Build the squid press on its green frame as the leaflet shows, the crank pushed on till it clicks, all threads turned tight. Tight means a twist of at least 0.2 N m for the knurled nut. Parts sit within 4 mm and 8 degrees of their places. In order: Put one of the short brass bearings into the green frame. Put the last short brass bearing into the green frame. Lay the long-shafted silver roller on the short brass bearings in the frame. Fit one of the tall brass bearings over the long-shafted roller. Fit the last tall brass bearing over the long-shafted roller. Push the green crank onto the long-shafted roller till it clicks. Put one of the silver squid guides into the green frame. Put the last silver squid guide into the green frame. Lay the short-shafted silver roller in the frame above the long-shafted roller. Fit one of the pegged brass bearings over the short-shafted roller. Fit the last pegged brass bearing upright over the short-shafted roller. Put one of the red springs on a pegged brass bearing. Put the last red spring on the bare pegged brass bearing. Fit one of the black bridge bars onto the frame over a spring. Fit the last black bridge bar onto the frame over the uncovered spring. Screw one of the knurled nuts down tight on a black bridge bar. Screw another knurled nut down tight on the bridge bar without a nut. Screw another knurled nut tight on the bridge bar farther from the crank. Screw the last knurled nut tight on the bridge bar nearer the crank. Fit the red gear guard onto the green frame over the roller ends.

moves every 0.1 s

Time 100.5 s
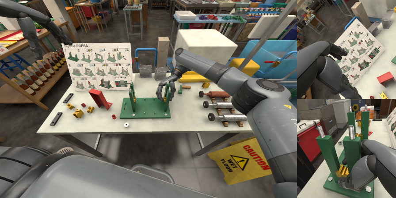C550 R527605338501572430400499497031t516523623i526571625m506571625r485571621e579553295 L418537341500600500475500403096t517513622i529394623m506393625r482393621e377550260 E514550

R501482500
R501473499503501500500
R500468498507500500500
R501472498512500500500e522478492
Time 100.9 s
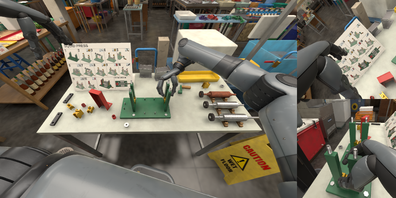C550 R527594338502577436400500497031t516523623i526571625m506571625r485571621e584547293 L418537341500600500475500403096t517513622i529394623m506393625r482393621e377550260 E514550

R500480498516500501500e525478487
R500484497518500501500
R500485497519500501500
R500485497519500501500
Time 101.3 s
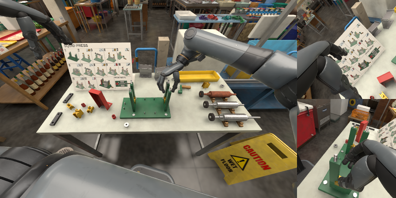C550 R527588338501589455400500497031t516523623i526571625m506571625r485571621e595539287 L418537341500600500475500403096t517513622i529394623m506393625r482393621e377550260 E514550

R500485496519500501500
R500486496518501500500e520485483
R500486497518501500500e519484481
R500486497519500501500e518487481
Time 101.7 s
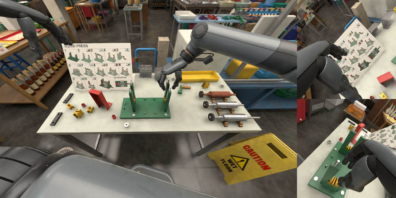C550 R527582338500599485400500498031t516523623i526571625m506571625r485571621e604532279 L418537341500600500475500403096t517513622i529394623m506393625r482393621e377550260 E514550

R501487496519500501500e517488480
R501487496518500501500
R500486497518500500500
R500483497516500500500
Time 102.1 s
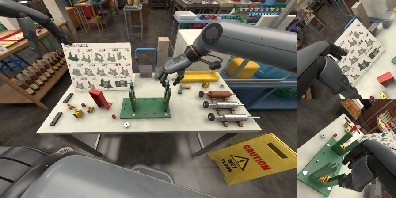C550 R527576337500599513400500498031t516523623i526571625m506571625r485571621e611528271 L418537341500600500475500403096t517513622i529394623m506393625r482393621e377550260 E514550

R500480497513500501500
R500479499508500501500
R500480500
R500487500
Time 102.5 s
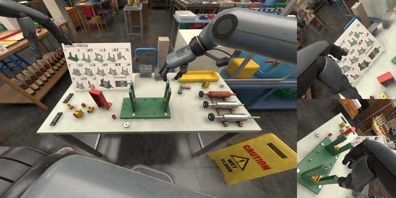C550 R527567337499597523400499498031t516523623i526571625m506571625r485571621e614525266 L418537341500600500475500403096t517513622i529394623m506393625r482393621e377550260 E514550

R500495500
hold
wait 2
B500500499
B496500490
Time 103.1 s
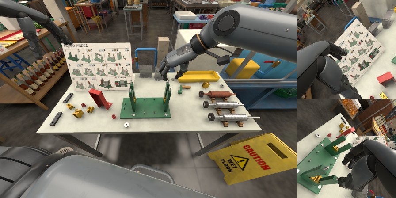C550 R527567337499597522400499498031t516523623i526571625m506571625r485571621e614524266 L418537341500600500475500403096t517513622i529394623m506393625r482393621e377550260 E514550

B489500473
L501499499 B481501454
R502498497 B477501443
R503499497 L503498497 B476501444
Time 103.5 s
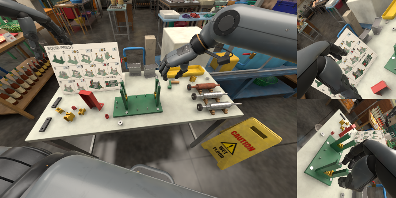C550 R527567337499597522400499498031t516523623i526571625m506571625r485571621e613524270 L418537341500600500475500403096t517513622i529394623m506393625r482393621e377550259 E514550

R501500499 B480501454
B487500470
hold
R498501503 L497501502
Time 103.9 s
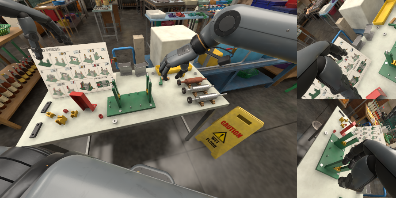C550 R527567337498597523400499498031t516523623i526571625m506571625r485571621e614525266 L418537341500600500475500403096t517513622i529394623m506393625r482393621e377550261 E514550

Re498496501
hold
hold
hold
